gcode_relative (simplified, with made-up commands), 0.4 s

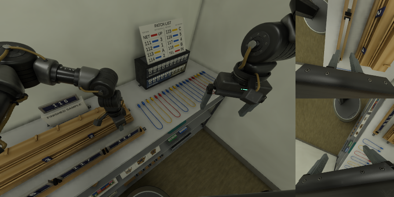R 349 -264 405, 0 0 -100, 30 95 0, 110. L 449 122 165, 0 0 -100, 86 52 0, 32. Camera 129 -6 705, 68 -4 -73, -6 -100 0

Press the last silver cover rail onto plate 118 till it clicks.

T2 G91 G1 X10.9 Y6.6 Z23.3
